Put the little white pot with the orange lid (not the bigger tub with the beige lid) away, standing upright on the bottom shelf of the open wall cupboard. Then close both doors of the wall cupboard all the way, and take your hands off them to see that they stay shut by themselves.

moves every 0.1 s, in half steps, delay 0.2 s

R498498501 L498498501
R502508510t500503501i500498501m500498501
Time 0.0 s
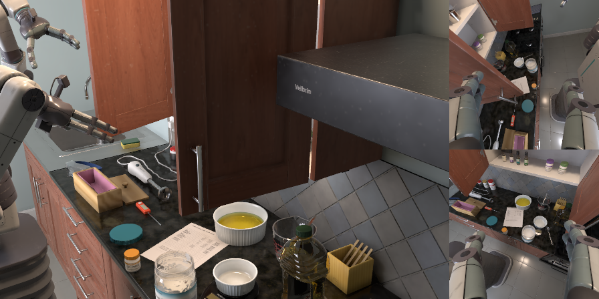C523 R422605524544563564584495446126t500425646i512574647m488574647e363643442 L369583640563563454426531441126t500575645i512426647m488426647e301623716

R508522523t500507503i500495502m500495502
R517542543498498501500t500502500i500499500m500499500
R523562560496498502500t500509503i500493502m500493502
R528574571497498503500t500498498i500501499m500501499
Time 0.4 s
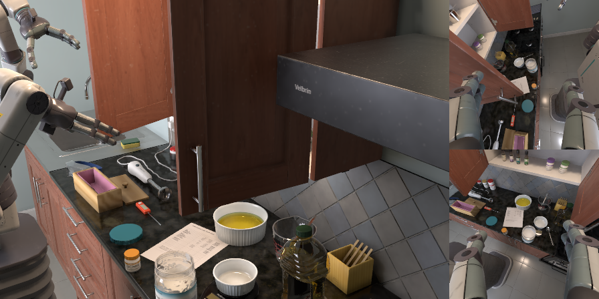C523 R424610529544563564584495447124t500430647i512571648m488571648e363644442 L369583640563563454426531441126t500575645i512426647m488426647e301622716

R529584575497498503500t500501498i500498499m500498499
R528586573497498503500
R524590573496496502500t500503499i500498499m500498499 L496498502
R522590569t500504499i500497499m500497499
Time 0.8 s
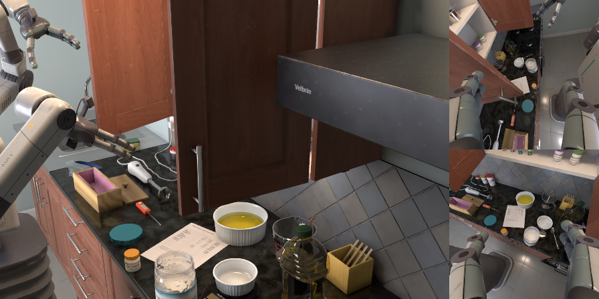C523 R430627543541566563585496448119t500431646i512568647m488568647e365643442 L369583640563563454426531441126t500575645i512426647m488426647e301622716

R520592568498498501500t500504500i500496500m500496500
R518592564497498503500t500503500i500496500m500496500
R516596565497498503500t500503500i500496500m500496500
R515596561497498503500i500496500m500496500
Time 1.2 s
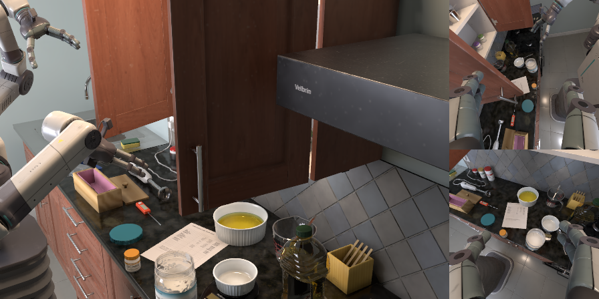C523 R435646557539568562587497450111t500436645i512564647m488564647e371640443 L369583640563563454426531441126t500575645i512426647m488426647e301622716

R510598561496498502500t500502500i500496500m500496500e561494514
R507600558496498502500t500502500i500496500m500496500e568502520
R503602556498498501500t500503500i500496500m500496500
R497602552496498502500t500503500i500496500m500496500
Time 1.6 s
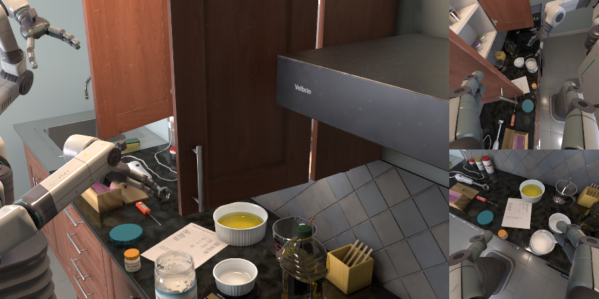C523 R438667570536570561587497452103t500439645i512559647m488559647e384638447 L369583640563563454426531441126t500575645i512426647m488426647e301622716

R489602549497498503500t500503500i500496500m500496500
R482602548497498503500t500503500
R475604546496498502500t500503500i500497500m500497500
R467602543496498502500t500503500
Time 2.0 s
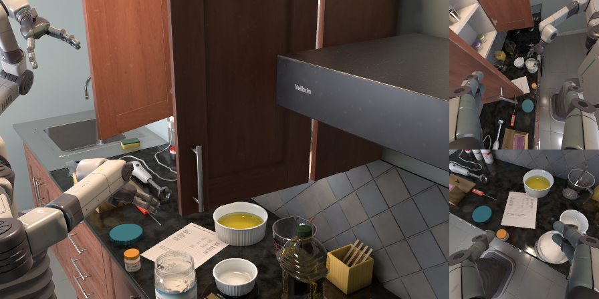C523 R437689580533572561588499453095t500443645i512555647m488555647e398640453 L369583640563563454426531441126t500575645i512426647m488426647e301622716

R460600542496498502500t500505500i500495500m500495500
R455600540497498503500t500513500i500489500m500489500
R448598536497498503500t500500501i500499500m500499500
R444592532496498502500t500497500i500503500m500503500
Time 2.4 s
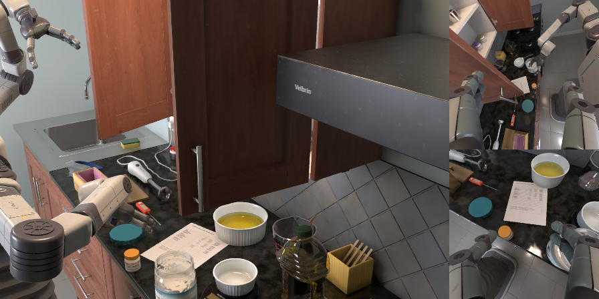C523 R429711589531574560589499455082t500449646i512549647m488549647e411647463 L369583640563563454426531441126t500575645i512426647m488426647e301622716

R441586529496498502500
R445570525
R457554517498498501500e527532540
R474530510e516518526
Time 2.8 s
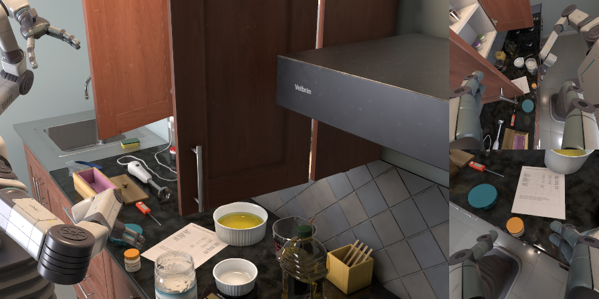C523 R420727595529576559590500456087t500447646i512551647m488551647e418654471 L369583640563563454426531441126t500575645i512426647m488426647e301622716

hold
hold
hold
hold
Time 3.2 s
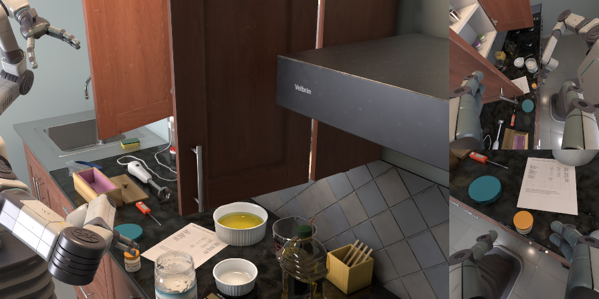C523 R415733597528576559590500457088t500447646i512551647m488551647e422659476 L369583640563563454426531441126t500575645i512426647m488426647e301622716

hold
R497496499
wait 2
R498498501t500502500
R499510507i500499500m500499500
R502528514498502501500t500505500i500498500m500498500
R506550524498504501500t500505500i500495500m500495500
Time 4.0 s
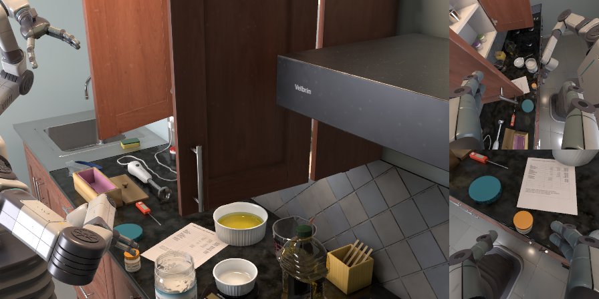C523 R415733597528576559590500457087t500447646i512551647m488551647e422660477 L369583640563563454426531441126t500575645i512426647m488426647e301622716

R510564533498504501500t500501500i500499500m500499500
R513568538t500505500i500496500m500496500
R513560538500502500500t500502500i500496500m500496500
R511546530t500502500i500495500m500495500
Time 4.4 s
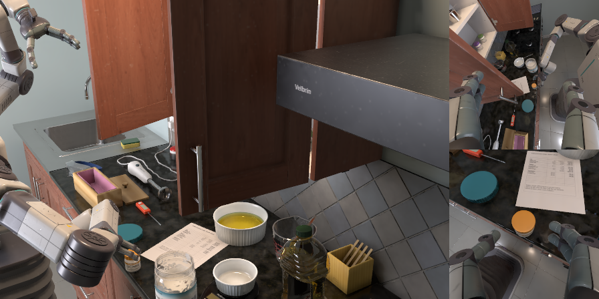C523 R417744603529577557589500455080t500451646i512549647m488549647e426668485 L369583640563563454426531441126t500575645i512426647m488426647e301622716

R509530520t500501500i500495500m500495500
R504514509t500502500
Rt500503500i500498500m500498500
Rt500501500i500499500m500499500
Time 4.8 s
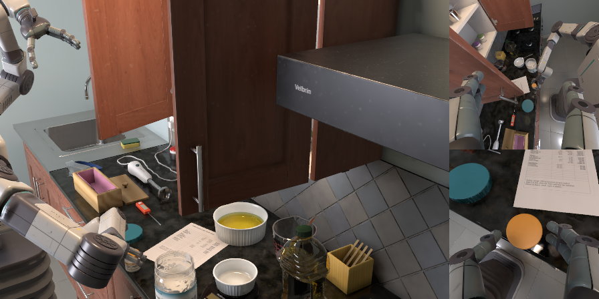C523 R420753608529577557589500454072t500454646i512543647m488543647e427673491 L369583640563563454426531441126t500575645i512426647m488426647e301622716

Rt500505500i500495500m500495500
hold
Rt500505500i500495500m500495500
Rt500505500i500495500m500495500
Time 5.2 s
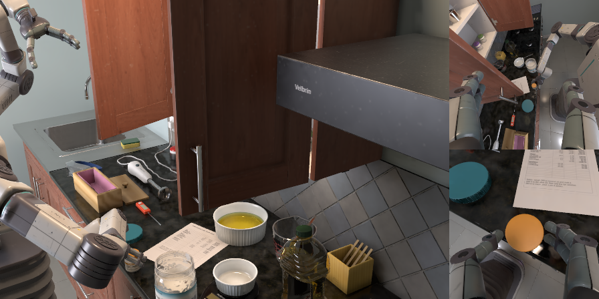C523 R420754608529577557589500454063t500459646i512539647m488539647e427673491 L369583640563563454426531441126t500575645i512426647m488426647e301622716

R497498499t500505500i500495500m500495500
Rt500505500i500495500m500495500
Rt500505500i500495500m500495500
Rt500505500i500495500m500495500
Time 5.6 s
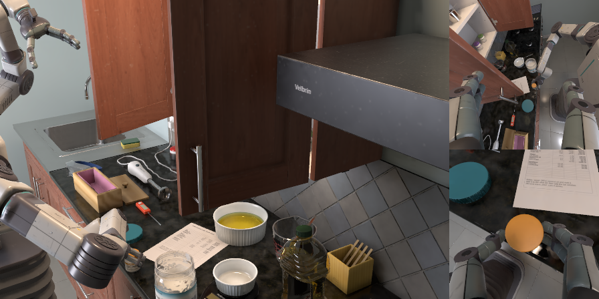C523 R420754609529577557589500454052t500464646i512534647m488534647e427673491 L369583640563563454426531441126t500575645i512426647m488426647e301622716

Rt500505500i500495500m500495500
Rt500501500i500495500m500499500
Rt500501500i500499500
Rt500506499i500496499m500495499
Rt500512497i500493498m500491498
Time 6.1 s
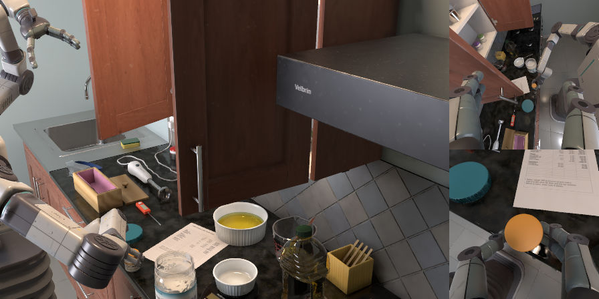C523 R420754609529577557589500454046t500467646i512529647m488531647e427673491 L369583640563563454426531441126t500575645i512426647m488426647e301622716

Rt500515496i500490497m500488497
hold
Ri500490498
hold
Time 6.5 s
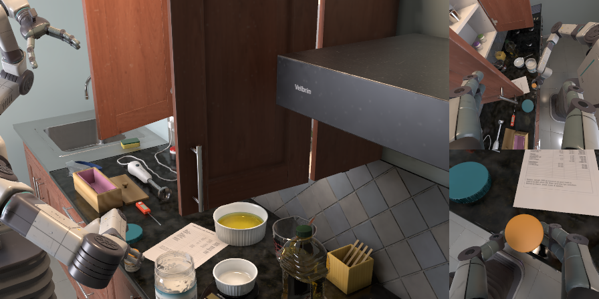C523 R420754609529577557589500454043t500469645i512528646m488530647e427673491 L369583640563563454426531441126t500575645i512426647m488426647e301622716

hold
R500478500
R502454499
R509424500502502499500e508464490
R521406502500504500500
R543400507500508500500
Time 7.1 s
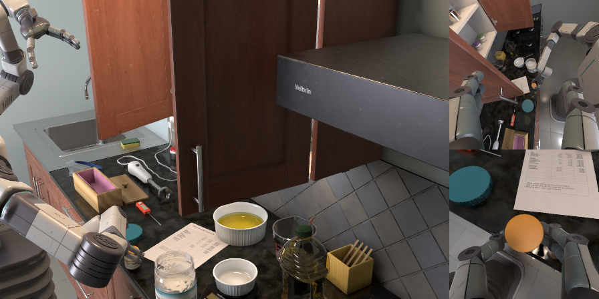C523 R420748608529577557589500454043t500469645i512528647m488530647e427669490 L369583640563563454426531441126t500575645i512426647m488426647e301622716

R563408513500514500500
R577420516500516500500
R583418519500518500500
R579418519500518500500
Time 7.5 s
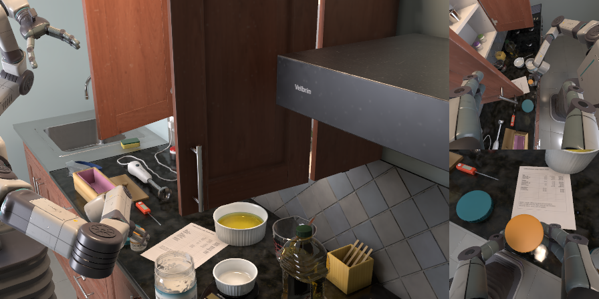C523 R430729610534577555585500448043t500469645i512528647m488530647e429662489 L369583640563563454426531441126t500575645i512426647m488426647e301622716

R573410522500518500500
R568404520500516500500e516470526
R562400520499516498500e518470529
R560398521501514497500e517470532
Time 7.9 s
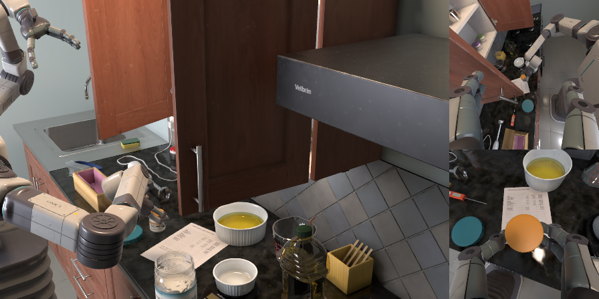C523 R447712614540577550578500438043t500469645i512528647m488530647e432657492 L369583640563563454426531441126t500575645i512426647m488426647e301622716

R556400523500514500500e517472534
R556398521500514500500
R553398520500514500500
R554400517502514499500
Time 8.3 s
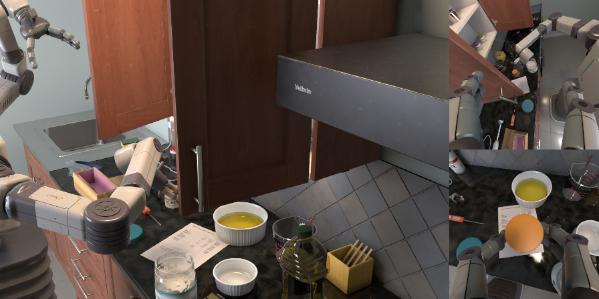C523 R460692619545577546571500430043t500469645i512528647m488530647e436650499 L369583640563563454426531441126t500575645i512426647m488426647e301622716

R558396516502516499500
R560400512499514498500
R561400510499514498500
R564402506500514500500
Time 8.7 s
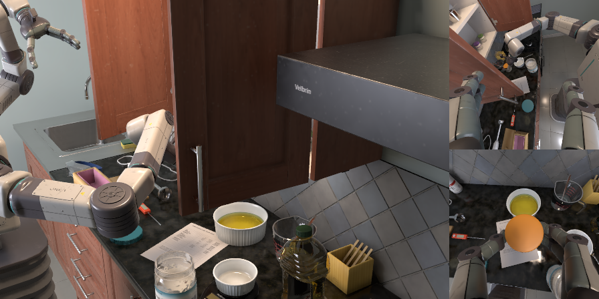C523 R472672622549577541564501423043t500469645i512528647m488530647e438644507 L369583640563563454426531441126t500575645i512426647m488426647e301622716

R567402503500514500500
R571408501499512498500
R574412504501512497500
R578428513502510499500
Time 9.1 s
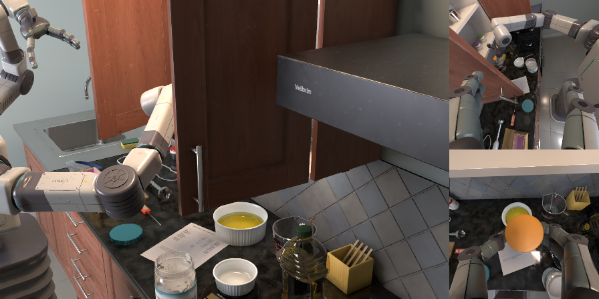C523 R486652624553577536556500417043t500469645i512528647m488530647e440637516 L369583640563563454426531441126t500575645i512426647m488426647e301622716

R581448523502508499500
R567470527
R546486523
R524494513
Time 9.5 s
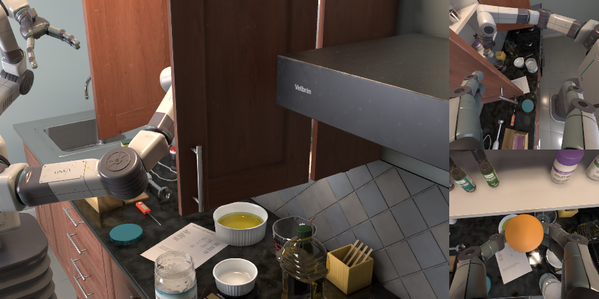C523 R503639627555577533551501414043t500469645i512528647m488530647e440631528 L369583640563563454426531441126t500575645i512426647m488426647e301622716

hold
hold
R497496497499500498500
hold
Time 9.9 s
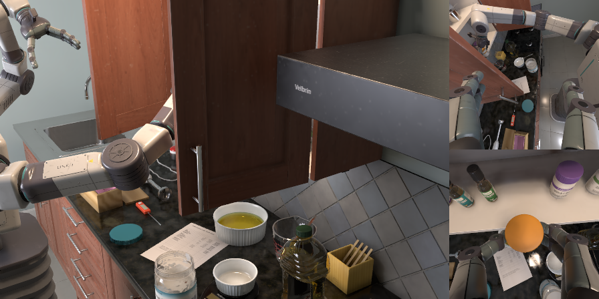C523 R507638630555577533551500414043t500469645i512528647m488530647e440630531 L369583641563563454426531441126t500575645i512426647m488426647e301622716

hold
R511498506
R525500513
R543502522
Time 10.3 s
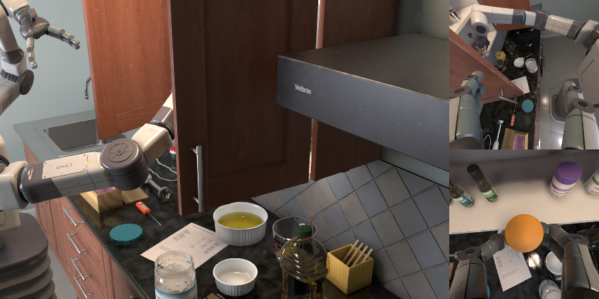C523 R507638630556576533551500414043t500469645i512528647m488530647e439630532 L369583640563563454426531441126t500575645i512426647m488426647e301622716

R557502529
R563504533
R558506531
R540512521
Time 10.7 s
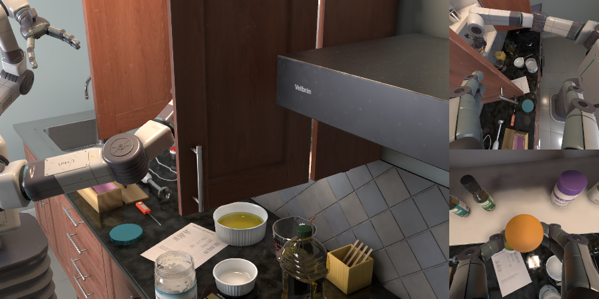C523 R518639635555577533551500414043t500469645i512528647m488530647e438628543 L369583640563563454426531441126t500575645i512426647m488426647e301622716

R523516512502500499500
hold
R501504497t500510498i500492498m500491498
Rt500503500i500497500m500497500
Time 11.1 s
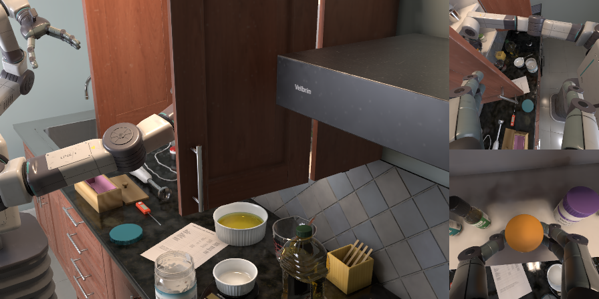C523 R526643639555577533551500414043t500469645i512528647m488530647e436627551 L369583641563563454426531441126t500575645i512426647m488426647e301622716

Rt500499500i500501500m500501500
R497498499t500499500m500502500
Rt500499500i500502500m500502500
Rt500498500i500503500m500502500
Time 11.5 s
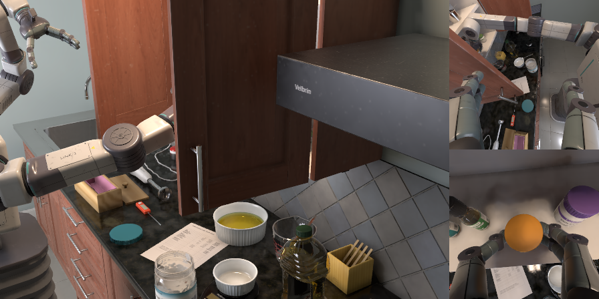C523 R526643639555576533551500414046t500467646i512529647m488531647e436627551 L368583640563563454426531441126t500575645i512426647m488426647e301622716

Rt500495500i500508500m500505500
Rt500492500i500510500m500508500
Rm500506500
Ri500504500
